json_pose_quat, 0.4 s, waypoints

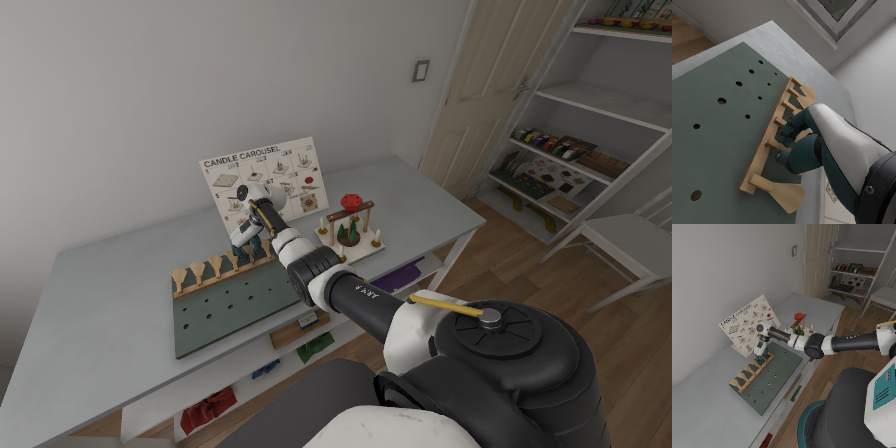R 598 -91 59, -2 5 -100, 15 99 5, 7, tips 15 35 123, 23 56 125, 6 56 124, -10 40 61, -21 40 55. Base. Head -36 45. Camera 73 -50 683, 55 -42 -72, -59 -81 2
{"arm": {"position": [0.598, -0.091, 0.059], "rotation": [0.013, -0.072, -0.997, -0.025], "gripper": 0.007, "thumb": [0.015, 0.035, 0.123], "index": [0.023, 0.056, 0.125], "middle": [0.006, 0.056, 0.124], "ring": [-0.010, 0.040, 0.061], "little": [-0.021, 0.040, 0.055]}, "base": [0.000, 0.000, 0.000], "head": [-0.626, 0.779]}

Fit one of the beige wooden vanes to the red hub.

{"arm": {"position": [0.592, -0.115, 0.118], "gripper": 0.000, "thumb": [0.017, 0.049, 0.119], "index": [0.022, 0.047, 0.122], "middle": [0.006, 0.049, 0.122], "ring": [-0.010, 0.041, 0.058], "little": [-0.021, 0.041, 0.052]}}
